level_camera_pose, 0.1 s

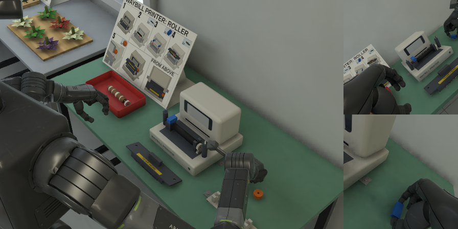R 210 1025 846, -11 99 10, 67 0 74, 19, tips 15 23 125, 15 71 125, 6 43 74, -10 40 66, -21 39 60. L -240 900 1015, 34 94 7, -84 34 -42, 35, tips 15 -22 125, 23 -71 125, 6 -71 125, -10 -40 66, -22 -39 60. Base. Camera 1052, 0 66 75, 100 1 0
R553756462489599510567500574019t500500500i500500500m500500500r500500500l500500500 L440725504534594507416534458035t500500500i500500500m500500500r500500500l500500500 B500500500

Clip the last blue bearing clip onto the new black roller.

R552757462489599510567500574013t500503500i500496500m500500501r500501500l500501500 L440725504534594507416534458034i500499500
